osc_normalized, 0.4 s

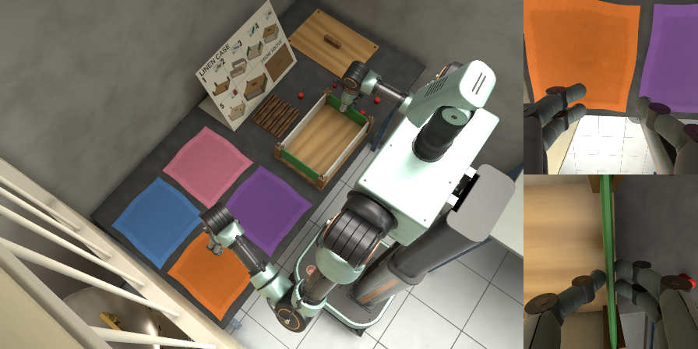R 372 -352 886, 0 -9 -100, -2 -100 9, 7, tips 0 -13 145, 12 11 146, -12 11 146. L 390 346 988, 0 1 -100, -1 -100 -1, 50, tips 0 34 145, 12 -33 147, -12 -33 146. Base. Camera 66 522 2368, 25 -28 -93, -79 -61 -2

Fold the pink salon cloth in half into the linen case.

[-0.001, 0.003, 0.016, 0.000, 0.000, 0.000, 0.68, 0.000, -0.035, 0.000, 0.000, 0.037, 0.000, 0.000, 0.037, 0.000, 0.003, 0.000, 0.001, 0.000, 0.001, -0.007, 0.20, 0.000, 0.000, 0.000, 0.000, 0.000, 0.000, 0.000, 0.000, 0.000, 0.000, 0.000, 0.000]
